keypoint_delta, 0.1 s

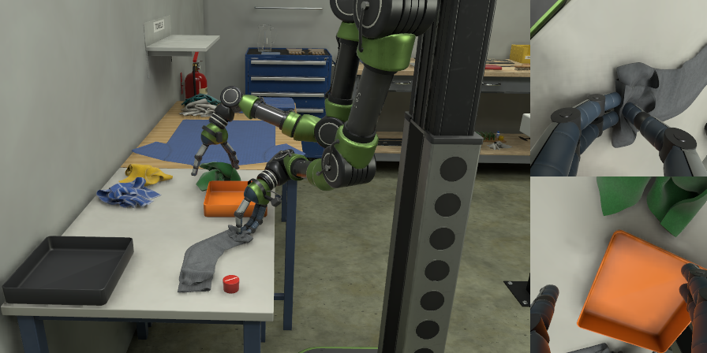R -160 573 1523, 0 100 -1, 87 0 50, 126, tips 0 -75 145, 12 74 147, -12 74 146. L -57 667 1264, -37 87 -32, -65 -49 -58, 0, tips 0 11 147, 12 -7 148, -12 -7 148. Base. Camera 686, 0 37 93, 100 -1 0

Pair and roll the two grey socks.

R500500500t500500500i500500500m500500500 L499499500504503503498499498t500482492i500512494m500513494 B500500500
